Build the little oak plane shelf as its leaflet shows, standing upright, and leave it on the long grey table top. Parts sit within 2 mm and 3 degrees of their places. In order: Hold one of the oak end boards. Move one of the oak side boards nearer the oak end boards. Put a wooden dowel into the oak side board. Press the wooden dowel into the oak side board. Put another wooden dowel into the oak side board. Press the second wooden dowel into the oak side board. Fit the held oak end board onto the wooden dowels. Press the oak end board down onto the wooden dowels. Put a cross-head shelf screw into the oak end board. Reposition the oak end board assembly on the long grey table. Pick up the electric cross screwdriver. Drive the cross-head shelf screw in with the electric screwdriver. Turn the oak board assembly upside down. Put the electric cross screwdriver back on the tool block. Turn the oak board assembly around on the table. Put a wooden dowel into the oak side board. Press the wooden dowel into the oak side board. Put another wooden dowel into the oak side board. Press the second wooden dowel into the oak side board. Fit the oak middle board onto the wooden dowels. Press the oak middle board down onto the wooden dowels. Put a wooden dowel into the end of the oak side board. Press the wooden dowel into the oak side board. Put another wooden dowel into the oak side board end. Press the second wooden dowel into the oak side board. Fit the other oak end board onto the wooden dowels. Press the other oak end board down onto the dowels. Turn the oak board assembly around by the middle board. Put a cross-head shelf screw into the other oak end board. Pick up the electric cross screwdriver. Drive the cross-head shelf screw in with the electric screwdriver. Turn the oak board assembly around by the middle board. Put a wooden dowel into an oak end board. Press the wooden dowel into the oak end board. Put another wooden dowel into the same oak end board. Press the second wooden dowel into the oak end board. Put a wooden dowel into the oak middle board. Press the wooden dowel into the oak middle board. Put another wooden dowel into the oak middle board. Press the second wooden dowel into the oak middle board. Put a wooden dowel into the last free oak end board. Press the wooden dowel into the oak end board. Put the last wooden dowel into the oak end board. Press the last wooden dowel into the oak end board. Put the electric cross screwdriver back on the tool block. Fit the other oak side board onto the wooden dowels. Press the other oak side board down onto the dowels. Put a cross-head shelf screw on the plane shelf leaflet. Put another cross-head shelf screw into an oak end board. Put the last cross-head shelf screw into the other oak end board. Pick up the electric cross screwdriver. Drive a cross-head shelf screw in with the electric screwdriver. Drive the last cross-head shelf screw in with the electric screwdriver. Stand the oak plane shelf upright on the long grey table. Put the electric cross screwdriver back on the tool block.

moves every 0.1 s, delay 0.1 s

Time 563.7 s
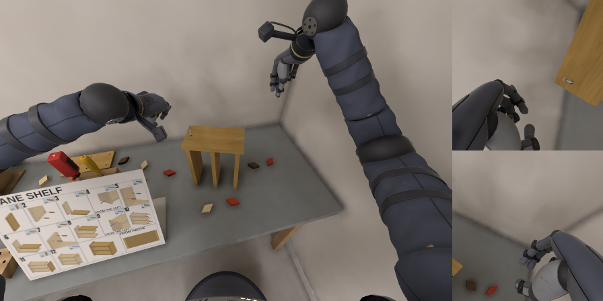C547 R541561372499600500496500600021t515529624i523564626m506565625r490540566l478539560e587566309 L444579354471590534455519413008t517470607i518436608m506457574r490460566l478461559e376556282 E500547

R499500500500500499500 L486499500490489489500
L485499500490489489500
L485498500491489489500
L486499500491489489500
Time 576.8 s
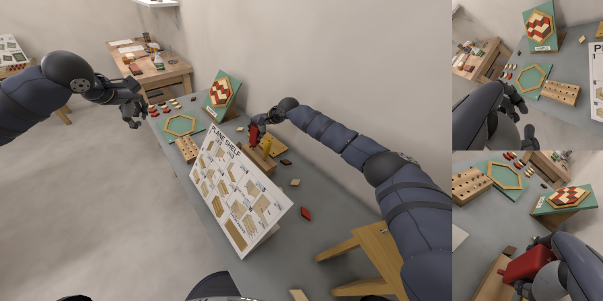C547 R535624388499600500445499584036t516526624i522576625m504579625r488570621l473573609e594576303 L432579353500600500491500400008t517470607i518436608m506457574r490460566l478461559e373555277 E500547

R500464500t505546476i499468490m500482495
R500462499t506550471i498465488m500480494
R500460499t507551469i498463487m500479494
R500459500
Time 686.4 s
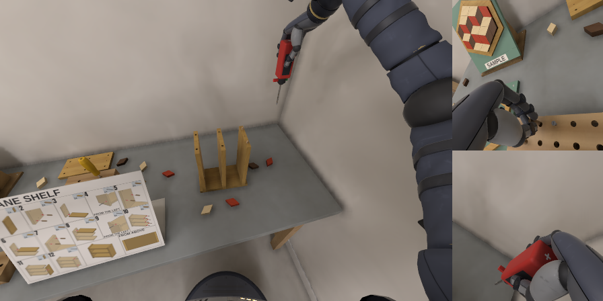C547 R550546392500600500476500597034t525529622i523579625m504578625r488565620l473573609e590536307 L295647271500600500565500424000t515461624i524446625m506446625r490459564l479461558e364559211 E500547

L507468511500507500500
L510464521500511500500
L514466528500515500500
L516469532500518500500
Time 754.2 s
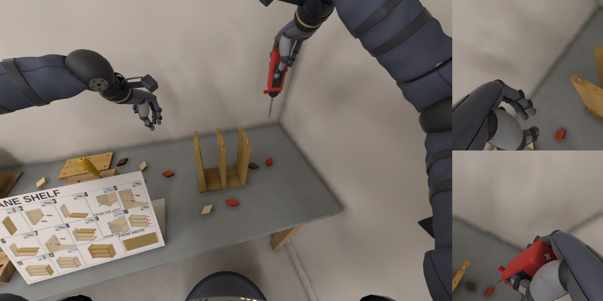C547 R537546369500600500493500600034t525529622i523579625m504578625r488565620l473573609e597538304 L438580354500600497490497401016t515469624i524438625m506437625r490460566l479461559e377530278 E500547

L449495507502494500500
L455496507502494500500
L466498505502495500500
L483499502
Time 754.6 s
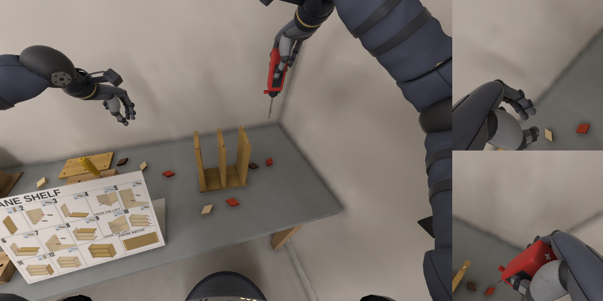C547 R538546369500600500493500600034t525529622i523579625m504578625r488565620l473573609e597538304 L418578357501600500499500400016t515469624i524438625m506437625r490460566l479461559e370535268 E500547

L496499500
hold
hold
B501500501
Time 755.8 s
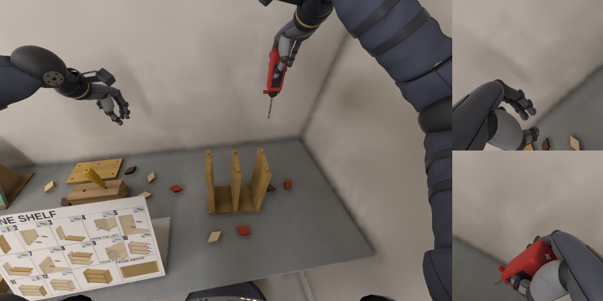C547 R537547369500600500493500600034t525529622i523579625m504578625r488565620l473573609e598538299 L415578358500600501500501400016t515469624i524438625m506437625r490460566l479461559e370536264 E500547

B531501517
R502497495 L502497496 B517501510
hold
hold
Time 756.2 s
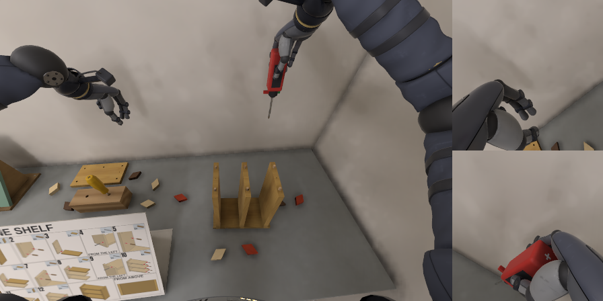C548 R537547369500600499493501600034t525529622i523579625m504578625r488565620l473573609e597537302 L415578357500600500500500400016t515469624i524438625m506437625r490460566l479461559e369536264 E500547

R501496495
hold
hold
hold
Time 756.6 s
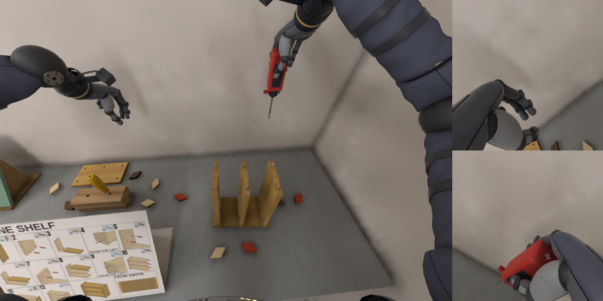C547 R537546369500600500493500600034t525529622i523579625m504578625r488565620l473573609e597538304 L415578358500600501500501400016t515469624i524438625m506437625r490460566l479461559e369536267 E500547

hold
hold
Li500499500 B500500500
Lt500508502i501489501m500496501r500500501
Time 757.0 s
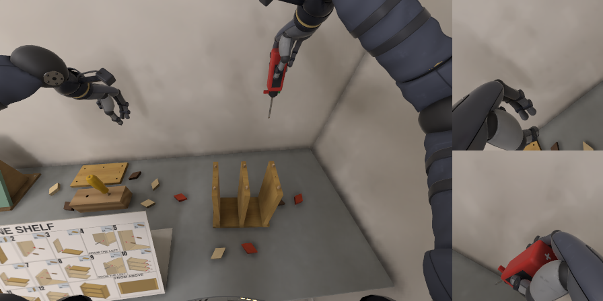C547 R537546369500600500493500600034t525529622i523579625m504578625r488565620l473573609e597538304 L415578358500600501500501400016t515469624i524438625m506437625r490460566l479461559e369536266 E500547

Lt499530502i501466499m500477502r499499514l500501505
Lt498549494i500447489m499453495r497475542l499494529
Lt500554483i498452485m498444485r495435545l494461545
Lt499539480i496467483r498413520l491420522
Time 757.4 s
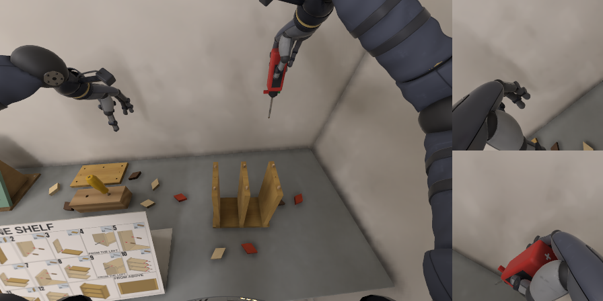C547 R537546369500600500493500600034t525529622i523579625m504578625r488565620l473573609e597538304 L415578358500600501500501400094t514507624i525394621m506402624r488449598l478461580e369536266 E500547

Lt500520487m498481490l489425496
Lt501507493m499491493l495454478
Li500498498r501492495l500486487
L497500499l501495494
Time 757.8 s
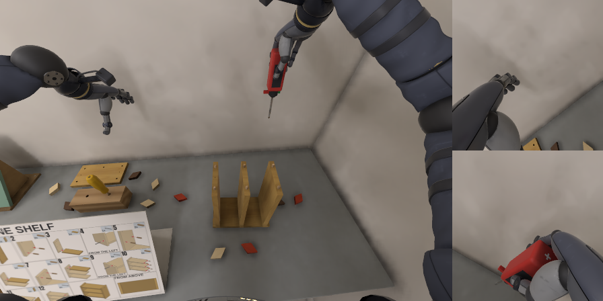C547 R537546369500600500493500600034t525529622i523579625m504578625r488565620l473573609e597538304 L415578358500600501500501400096t514536607i521371607m504372609r487371606l468377586e369536266 E500547

L484502497500499500500
L469505495
L457508493499498500500
L451508492499498500500
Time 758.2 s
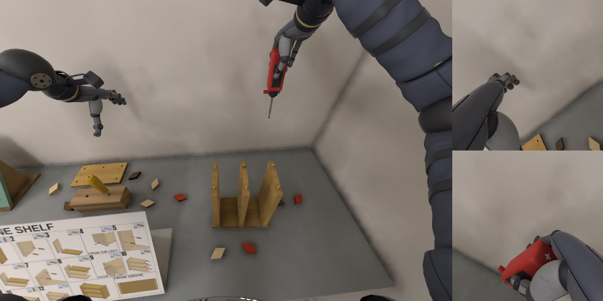C547 R537546369500600500493500600034t525529622i523579625m504578625r488565620l473573609e596538304 L405579357500600501501501400096t515536606i521371607m504370608r487370605l469375583e367538262 E500547

L450508492499498500500
L450509492499497500500
L450509492
L450509492500498500500
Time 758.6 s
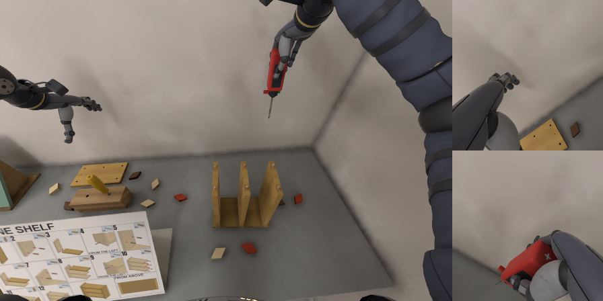C547 R537546369500600500493500600034t525529622i523579625m504578625r488565620l473573609e597538304 L383583353501600499505499400096t515536606i521371607m504370608r487370605l469375583e364544253 E500547

L450510493499498500500
L451513493499498501500
L455521495499497501500
L461528498
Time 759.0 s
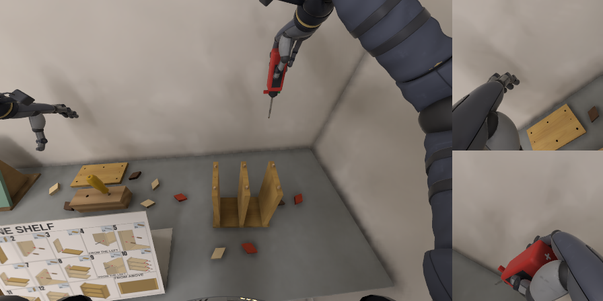C547 R537546369500600500493500600034t525529622i523579625m504578625r488565620l473573609e597538304 L361589350500600498508498400096t515536606i521371607m504370608r487370605l469375583e362548248 E500547

L471537502500499500500e502501504
L481545505500499500500e502500509
L490548507e502503512
L496551507e503505516
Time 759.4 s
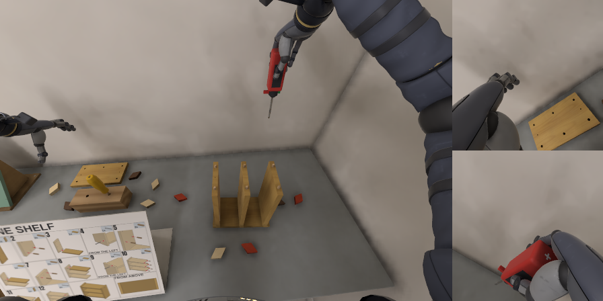C547 R537546369500600500493500600034t525529622i523579625m504578625r488565620l473573609e597538304 L350607351501600497510497401096t515536606i521371607m504370608r487370605l469375583e363549250 E500547

L499551508e505505519
L499549509
L500543508
L500534506
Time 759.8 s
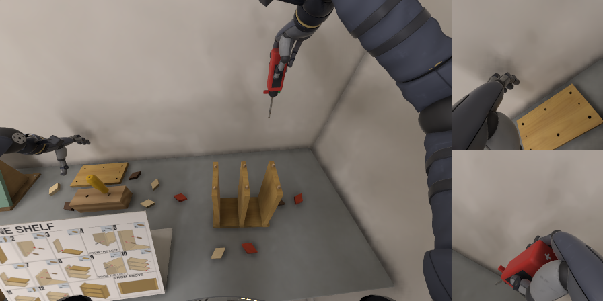C547 R537546369500600500493500600034t525529622i523579625m504578625r488565620l473573609e597538304 L349629355501600497510497401096t515536606i521371607m504370608r487370605l469375583e365551259 E500547

L500519502
hold
hold
hold
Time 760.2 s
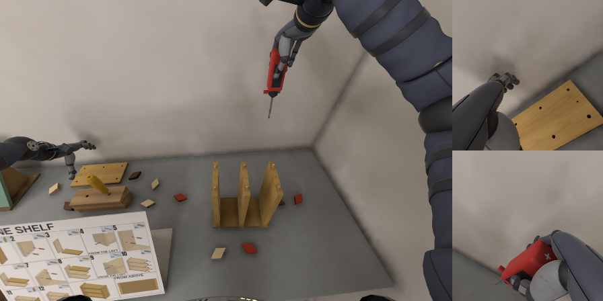C547 R537546369500600500493500600034t525529622i523579625m504578625r488565620l473573609e597538304 L349636356501600497510497401096t515536606i521371607m504370608r487370605l469375583e366554263 E500547

L499512503
L498524506
L499529507
L498529505
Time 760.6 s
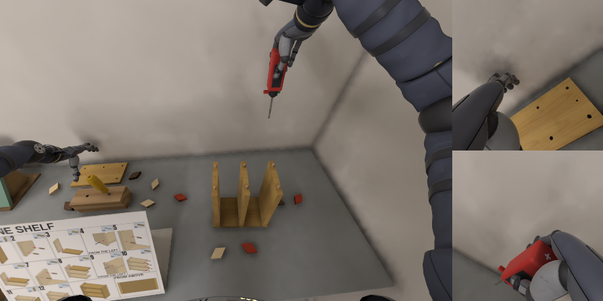C547 R537546369500600500493500600034t525529622i523579625m504578625r488565620l473573609e597538304 L348642358501600497510497401096t515536606i521371607m504370608r487370605l469375583e367557266 E500547

L499527503
L499525502
L500524501
L500524500
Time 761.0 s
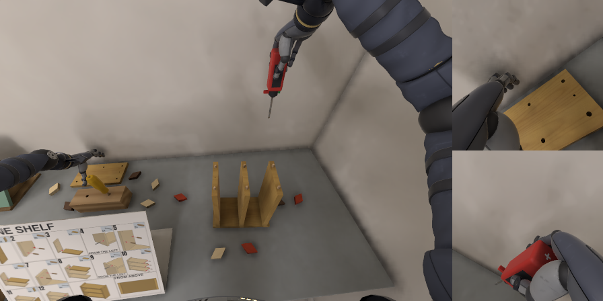C547 R537546369500600500493500600034t525529622i523579625m504578625r488565620l473573609e597538304 L348654360501600497510497401096t515536606i521371607m504370608r487370605l469375583e371565272 E500547

L500523500
L500521499
L500513499
hold
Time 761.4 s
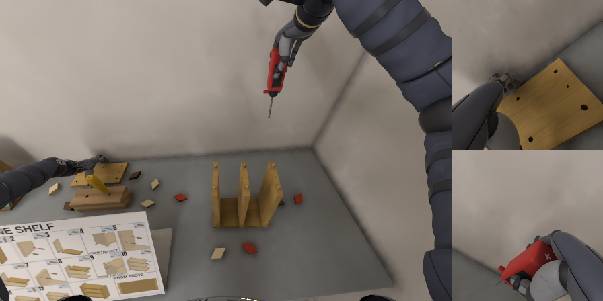C547 R537546369500600500493500600034t525529622i523579625m504578625r488565620l473573609e597538304 L348664359501600497510497401096t515536606i521371607m504370608r487370605l469375583e375573275 E500547

hold
hold
Lt500496504i500504504m500504504r500504504l502504505
Lt500495505i500505505m500505505r500505504
Lr500505504l502504505
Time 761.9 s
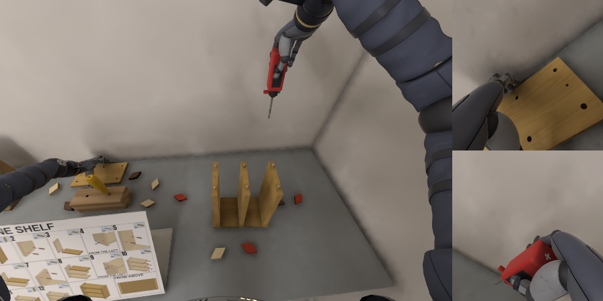C547 R537546369500600500493500600034t525529622i523579625m504578625r488565620l473573609e597538304 L348664359500600497510497401096t515534608i521372609m504372610r488372607l470377586e375574275 E500547

Lt500497503i500505504m500505504r500505504l501505505
Lt500498502i500501500m500503502r500505504l501505505
Lt500497502m500500499r500505504l501504504
Lt500497502i500499499r500500499l500503503
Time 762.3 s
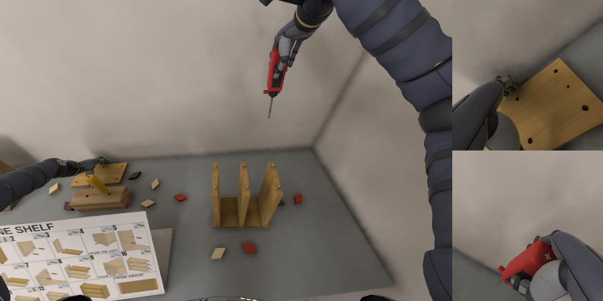C547 R537546369500600500493500600034t525529622i523579625m504578625r488565620l473573609e597538304 L348664360500600497510497401096t515530612i521376612m504376614r488377611l471383592e375574275 E500547

Lt500497502m500498499r500499499l500504504
Lt500497502l500505504
Lt500497502i500499500l500505504
Ll500505503
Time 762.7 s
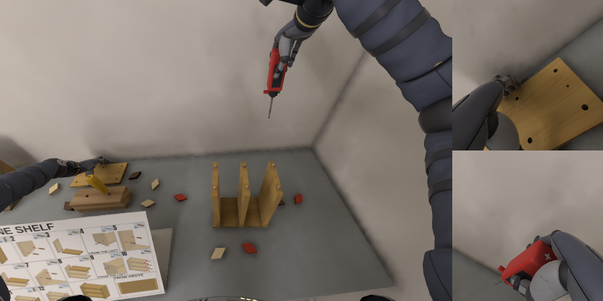C547 R537546369500600500493500600034t525529622i523579625m504578625r488565620l473573609e597538304 L348664359500600497510497401096t515526615i521375611m504374612r488376610l472388597e375574275 E500547

Ll500505503
Lt500498501l500505503
Ll500504503
hold
Li500503501m500501500l500499500
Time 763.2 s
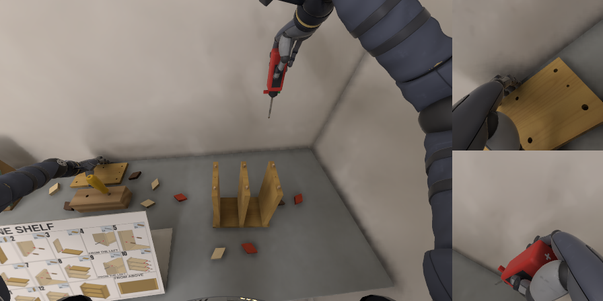C547 R537546369500600500493500600034t525529622i523579625m504578625r488565620l473573609e597538304 L348664359500600497510497401096t515524616i521374611m504374612r488376610l472395601e375574275 E500547

Lt500497501i500506503m500503501r500501501l500488491
Lt500488504i499510505m500505502r500503501
Lt501477507i499514507m500507503r500504502
Lt501477506i499513506m500506502r500504502
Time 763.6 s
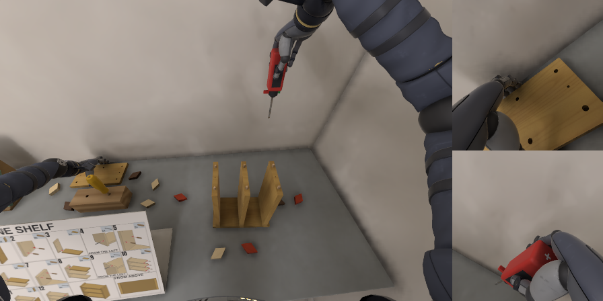C547 R537546369500600500493500600034t525529622i523579625m504578625r488565620l473573609e597538304 L348664360500600497510497401096t515519618i521378613m504377613r488377611l472387596e375574275 E500547

Lt501482504i500512505m500505502r500502501l500499499
Lt501483504i500513505m500505502r500502501
Ll499500500
Lt500483504i499514506m500506502
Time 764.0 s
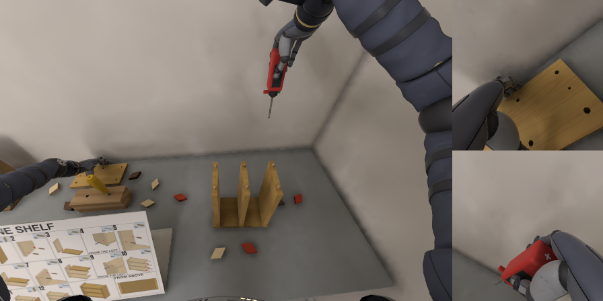C547 R537546369500600500493500600034t525529622i523579625m504578625r488565620l473573609e597538304 L348664360500600497510497401096t515511621i521381615m504380615r488380612l472386595e375574275 E500547

Lt500482503
Li499514506m500506502l500500499
hold
hold
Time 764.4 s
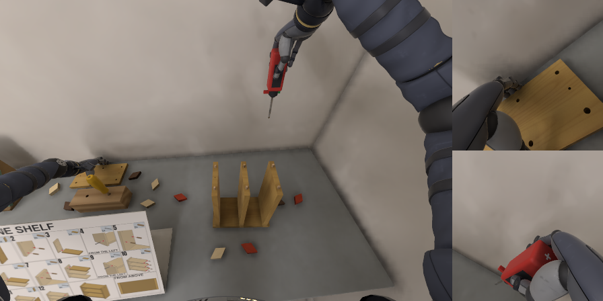C547 R537546369500600500493500600034t525529622i523579625m504578625r488565620l473573609e597538304 L348664360500600498510498401096t515511621i521381615m504381615r488380613l472388597e375574275 E500547

L500499499t501481504i500515506m500506503r500502501l500499499e500496503
L500496499
L500494500
L500491500t500479504i500515506m500506502
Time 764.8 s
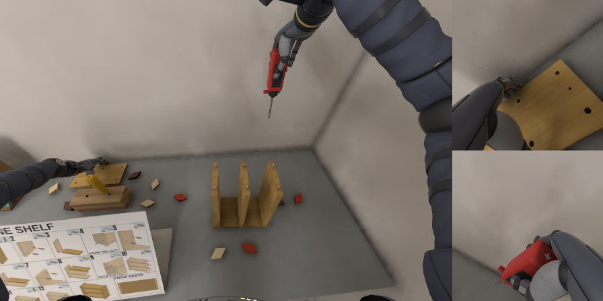C547 R537546369500600500493500600034t525529622i523579625m504578625r488565620l473573609e597538304 L348663359500600497510497400096t516512621i521382616m504381617r488381613l473390599e375573275 E500547

L500482500
L500473498
L500465497
L500461496t500477504r500501501l499498499
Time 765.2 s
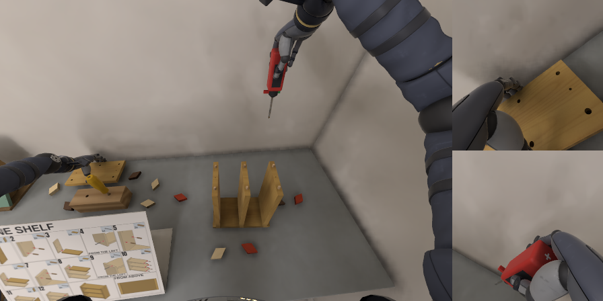C547 R537546369500600500493500600034t525529622i523579625m504578625r488565620l473573609e597538304 L348655359500600497510497401096t515512621i521382617m504382617r488381613l473390599e372567273 E500547

L500454494
Re500500500 L501447493e488471479
L501443493r500502501e489475478
L501443493e493482477
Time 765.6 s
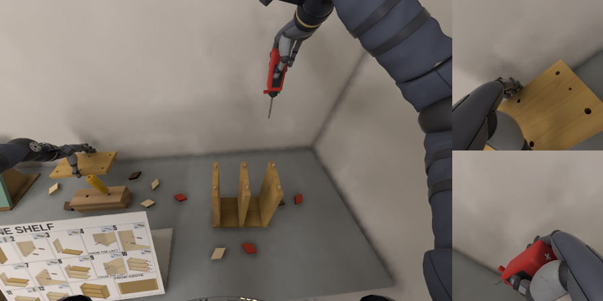C547 R537546369500600500493500600034t525529622i523579625m504578625r488565620l473573609e597538304 L348635357500600497510497401096t515512621i521382617m504382617r488381614l472389597e367555264 E500547

L501444493e493488479
L503444493500501500500e495490481
L508444494
L515446494
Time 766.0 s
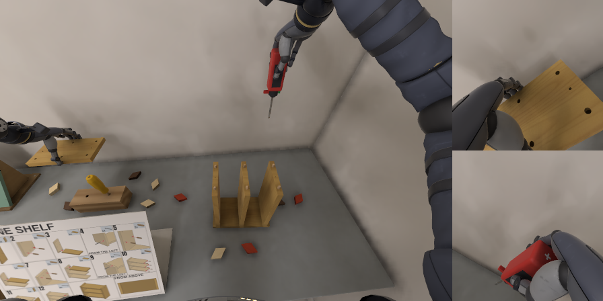C547 R537546369500600500493500600034t525529622i523579625m504578625r488565620l473573609e597538304 L349611354500600498509498400096t515512621i521382617m504382617r488381614l472389597e364549255 E500547

L526451494500502500500
L536458495500503500500
L545467497500503500500
L550475498500503500500
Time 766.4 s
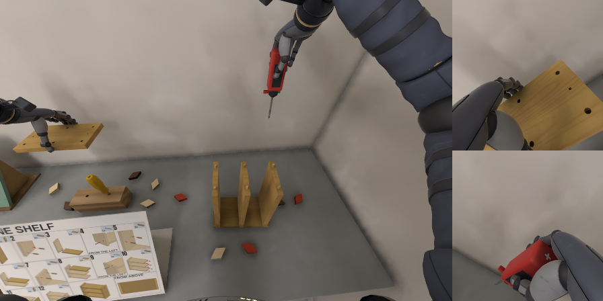C547 R537546369500600500493500600034t525529622i523579625m504578625r488565620l473573609e597538304 L361591352500600498507498400096t515512621i521382617m504382617r488381614l472389597e362547249 E500547

L553480499500503500500
L553482499500504499500e502491506
L553482498500504499500i499515505r500503501e503488509
L553481498500503500500
